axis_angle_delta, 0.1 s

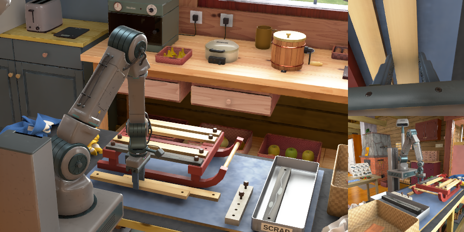R 406 -74 54, 0 0 -100, -100 0 0, 39. Base. Camera -1158 -787 1117, 85 32 -42, 35 -94 1

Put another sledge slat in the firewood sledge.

position: 0.8 -0.1 4.3; rotation: 0.94 0.32 0.14 0.1; gripper: 0.0
base: 0.0 0.0 0.0
